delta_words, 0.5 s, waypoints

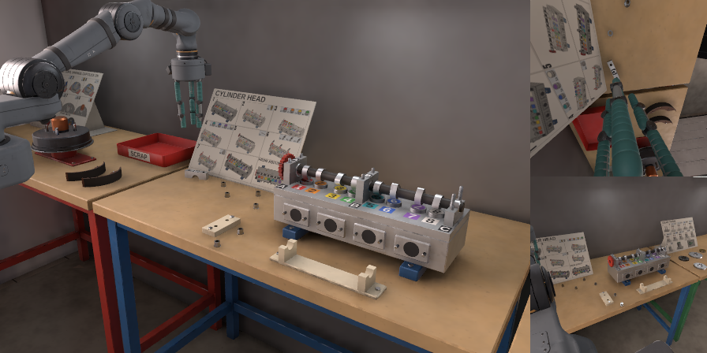R -234 348 1465, 1 100 0, 0 0 -100, 40. Base. Camera 1359, 0 34 94, 100 0 0

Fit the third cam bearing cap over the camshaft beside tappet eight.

R right 7 down 106 away 7 ccw 35 B500500500
